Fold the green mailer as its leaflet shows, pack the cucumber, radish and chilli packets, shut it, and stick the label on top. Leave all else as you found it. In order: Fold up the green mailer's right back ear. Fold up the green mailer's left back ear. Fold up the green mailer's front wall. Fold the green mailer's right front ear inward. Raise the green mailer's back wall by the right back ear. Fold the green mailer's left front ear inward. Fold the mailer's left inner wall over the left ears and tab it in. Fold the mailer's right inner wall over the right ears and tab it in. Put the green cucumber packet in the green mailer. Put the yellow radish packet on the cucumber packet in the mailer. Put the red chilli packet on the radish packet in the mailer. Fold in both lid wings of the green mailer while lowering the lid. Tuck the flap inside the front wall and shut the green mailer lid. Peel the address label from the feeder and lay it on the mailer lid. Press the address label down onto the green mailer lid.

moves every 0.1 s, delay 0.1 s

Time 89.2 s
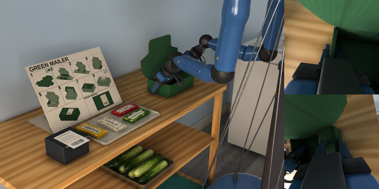C523 R551665722445581520564526572044e654621672 L515677683454584529566510574016e581621597

R496512502515500487500
R497514503510500491493
R499515504505500496500
R501514504501500499481
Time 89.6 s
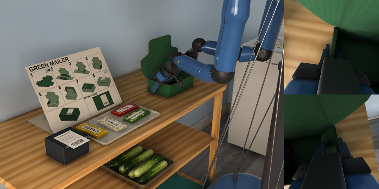C523 R550670722459584536567500575041e649621674 L515677683454584529566510574016e581621597

R503512505501500499500
R502512504501500498490
R504510506502500497490
R505510508503501496490
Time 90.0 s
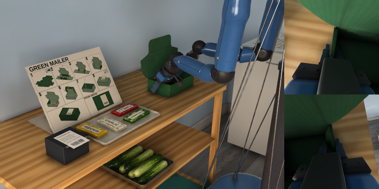C523 R551672724459583537566499575026e649621674 L515677683454584529566510574016e581621598

R505509508504501494490
R505509507505501493490
R505508508506501493500
R506508508506501493500
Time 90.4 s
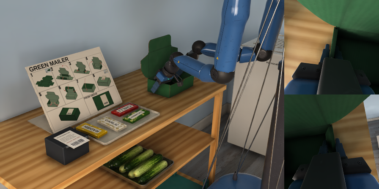C523 R551672724460583538566497575027e649621674 L515677683454584529566510574016e581621597

R506512508
R506516508
R506522508
R506528508
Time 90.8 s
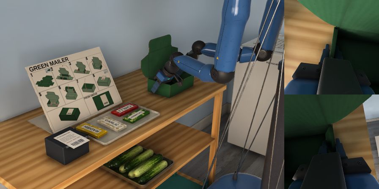C523 R551672724460583539565495576027e649621674 L515677683454584529566510574016e581621598

R506533508
R507536508503502493490
R508531508503502493490
R508525507503502493490
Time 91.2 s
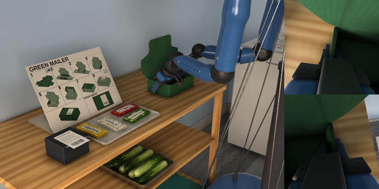C523 R551676724459582540566496575029e649621674 L515677683454584529566510574016e581621598

R507521506503501493481
hold
hold
R507521507503502493500
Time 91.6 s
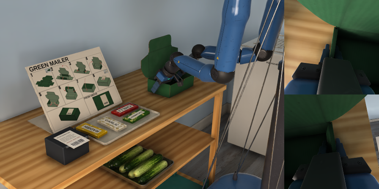C523 R551676724459582540565495576028e648621674 L515677683454584529566510574016e581621598

hold
R507521506
hold
hold
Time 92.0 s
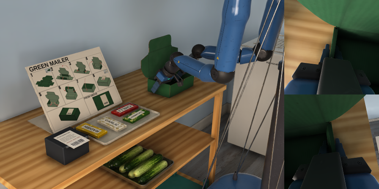C523 R551676725460582540566495575025e648621674 L515677683454584529566510574016e581621598

hold
hold
hold
hold
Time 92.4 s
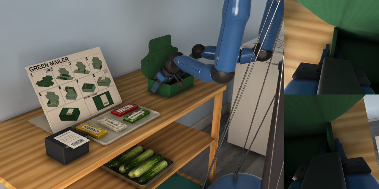C523 R551676725460582541566495575024e648621674 L515677683454584529566510574016e581621598

hold
hold
hold
hold
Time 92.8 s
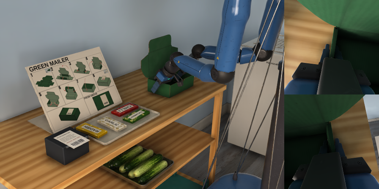C523 R551676725460582541566495575024e648621674 L515677683454584529566510574016e581621598

hold
R505514504504501493500
R505508504505501492500
R506502504505501492500
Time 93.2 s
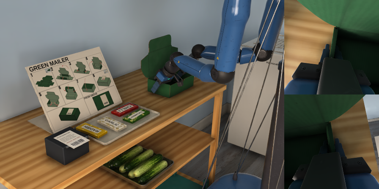C523 R551676725461582541566494575024e648621674 L515677683454584529566510574016e581621598

R505498504
R503496503504500494490
R501496502503500495492
R501498502502501497492
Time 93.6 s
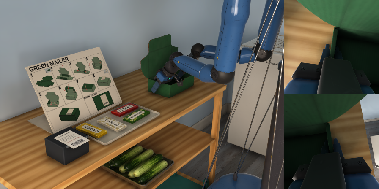C523 R553675726465583543566489575016e648621674 L515677683455584530567509574017e582621597

R501499502502501497492
hold
hold
hold
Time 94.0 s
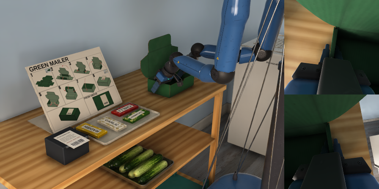C523 R553675726465583544566489574016e648621674 L515677683455584531567509574017e582621597

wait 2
R501504502501500498500
R501508502500500499504
R501511502
R501513502
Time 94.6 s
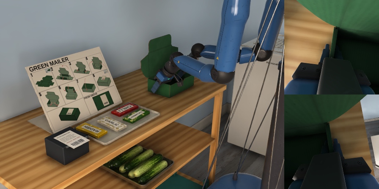C523 R553676726464583542566491575016e648621674 L515677683454584530566510574017e582621597

R501517502
R501520502
R501520502502501497500
hold
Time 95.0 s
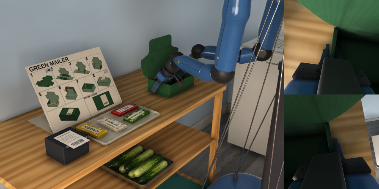C523 R553677726464583542566491575017e648621674 L515677683454584529566510574016e581621598

hold
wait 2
R501510502502501497518 L498505498498499503517
R501503502 L498501498
R500499502 L498498498
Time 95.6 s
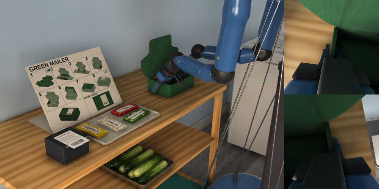C523 R553677726464584542566491575016e648621674 L515677683454584529566510574016e581621597

R500491501502501500500 L499490499499500502500
R503470496498500503500 L503468498504500498500
R508451494493500506500 L505447493509498494500
R521451501492500505500 L500449478508489489500
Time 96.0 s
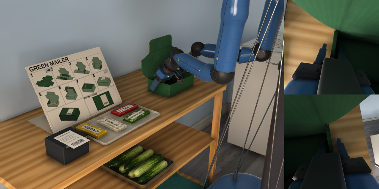C523 R553671726464584541566492575034e649621674 L515671682455584530566509575033e582621596

R534463511492500501500 L491465463505478485538
R545477518492500499500 L483486450503468483500
R553488522492499499500 L478503442502462482500
R557492520494498499500 L478511438502460482500
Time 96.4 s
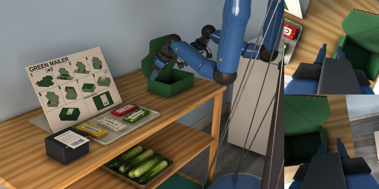C523 R567654729461587531566503575034e656621671 L512655667464590526540490591033e583621593

R559492515496498499500 L479513437501459483500
R562493510499499498500 L478514437499460484500
R560494508501500497500 L477515438498461485500
R549497507503501494500 L476515438498461486500
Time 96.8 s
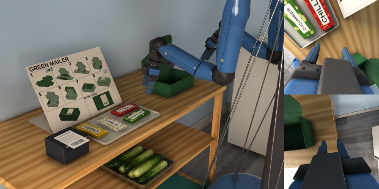C523 R596650736462589524564507576034e665620659 L501661637480598508471487595071e578621593

R534500506505502492500 L477514441498463486500
R518502503 L482512452499469488500
R506502501501501498500 L489508465500476491500
L495504481500487495500
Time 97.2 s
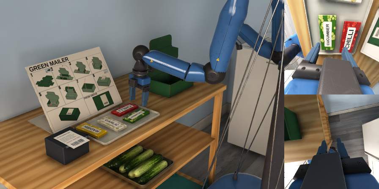C523 R608649738469590529566499576034e666620655 L493666616496600501430497572071e571620594

L498501494499496499500
hold
hold
hold
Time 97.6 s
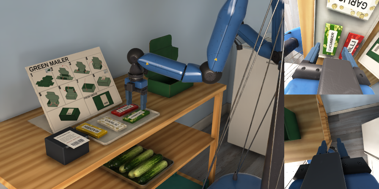C523 R609649738469591529566498575034e666620655 L491667612500600500422500563071e568620594

hold
R501499499 L500500499
L501500498
hold
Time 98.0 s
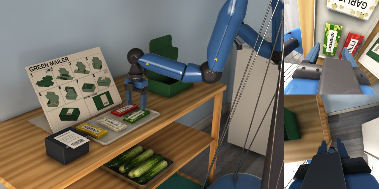C523 R609649738469591529566498575034e666620655 L491667611500600500423500563071e568620594

hold
hold
L500503499500500500496
L500508499
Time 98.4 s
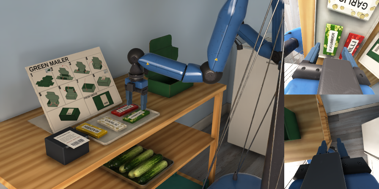C523 R609649738469591529566498575034e666620655 L491667611500600500423500563071e568620594

L500513499
L501516499
L501517499
L500517500
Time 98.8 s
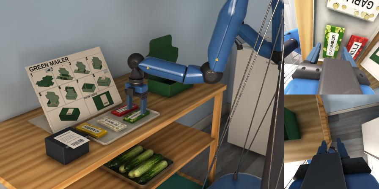C523 R609649738469591529566498575034e666620655 L492673611500600500423500563067e569620593

L499514500
L500509500
L500504500
L500501500
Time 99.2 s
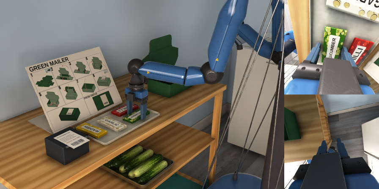C523 R609649738469591529566498575034e666620655 L492678611500600500423500563067e569620593

hold
L500500500500500500488
hold
hold
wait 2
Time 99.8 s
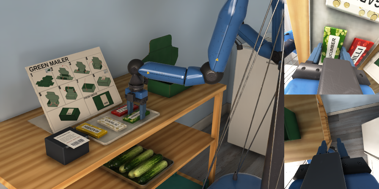C523 R609649738469591529566498575034e666620655 L491679611500600500423500563057e569620593

hold
hold
hold
L501500500
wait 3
L500486500
L501471503501500500500
L507464519502500502500
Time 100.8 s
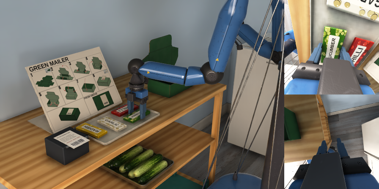C523 R609649738469591529566498575034e666620655 L492676611500600500423500563057e570620593

L515463537504500503500
L521470548505500503500
L526479553506500503500
L529485556506501503500
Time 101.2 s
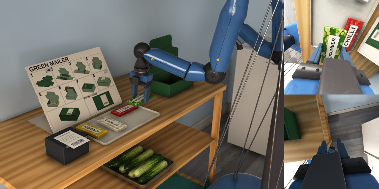C523 R609649738469591529566498575034e666620655 L497661624496600505423494563057e573620594

L531487556506501502500
L532488555505501501500
L532489555504501501500
L531490556502501501500
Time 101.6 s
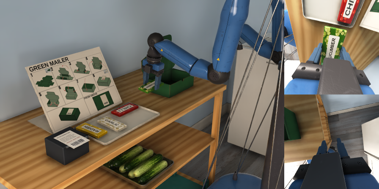C523 R609649738469591529566498575034e666620655 L513655651492599513424486563057e577621597

L530493557
L530497557499501499500
L530501557497501498500
L531506556494501497500
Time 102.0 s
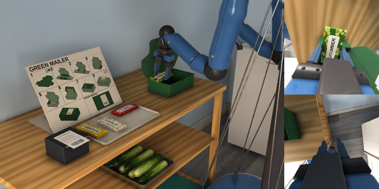C523 R609649738469591529566498575034e666620655 L525652673492599513425485564057e575619604

L532510552493501496500
L527511541493501495500
L520510528494500495500
L511505514497500497500
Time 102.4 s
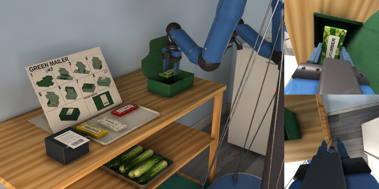C523 R609649738469591529566498575034e666620655 L539657696498600501425498566057e571613624

R500499499
hold
L500500499
hold
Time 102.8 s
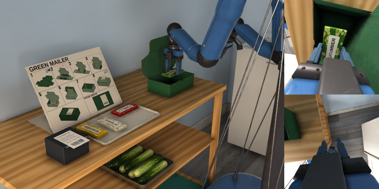C523 R609649738469591529566498575034e666620655 L541657698500600500425500566057e571613625

hold
L500500501
L500500501
hold
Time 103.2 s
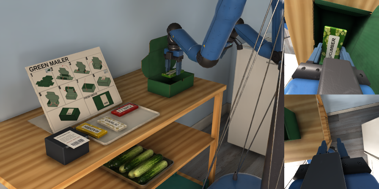C523 R609649738469591529566498575034e666620655 L541658698500600500425500566057e571613625

hold
L500504500
L500511500
L499517501
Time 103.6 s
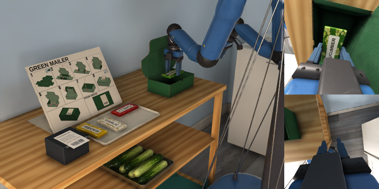C523 R609649738469591529566498575034e666620655 L541659698500600500425500566057e571613625

L499521501
L499523500
L499523500
L499523500
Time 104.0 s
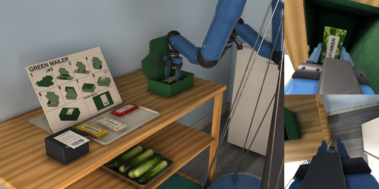C523 R609649738469591529566498575034e666620655 L540669698500600500425500566057e571613625

L499522501
L500518500
L500512500500500500509
L500506500
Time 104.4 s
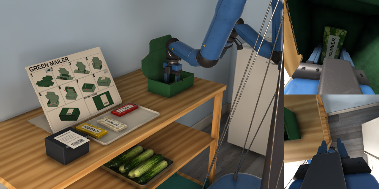C523 R609649738469591529566498575034e666620655 L540678699500600500425500566057e571613625

L500501500
hold
hold
L500500500
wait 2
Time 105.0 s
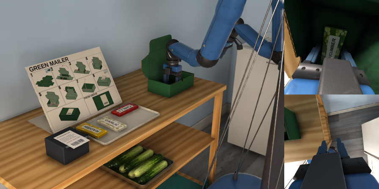C523 R609649738469591529566498575034e666620655 L540679699500600500425500566066e571613625

hold
hold
hold
L500499499
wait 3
L501485500
L501469499
L499454495501501501500
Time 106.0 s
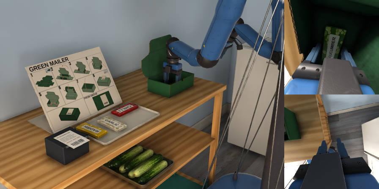C523 R609649738469591529566498575034e666620655 L540674699500600500425500566066e571613625

L495446488501503501500
L482459471503510503500
L469478454505516505505
L464490445505519506500
